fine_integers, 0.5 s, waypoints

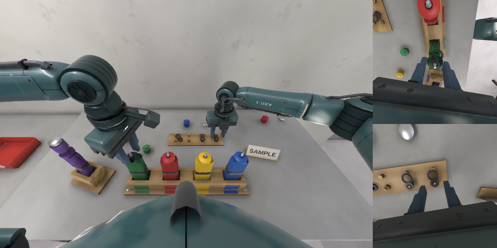R 491 -136 51, 0 0 -100, 9 -100 0, 38. L 308 148 188, 0 0 -100, -95 32 0, 34. Base. Head 0 45. Camera 111 0 498, 71 0 -71, 0 -100 0
49127,-13623,5143,31365,1467,-34,3767,30816,14824,18805,18289,-25511,-17,3410,0,0,0,-13,7858

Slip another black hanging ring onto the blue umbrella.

49103,-13610,2731,31361,1542,-67,0,30823,14832,22308,18285,-25511,-14,3789,6,2,1,-17,7859
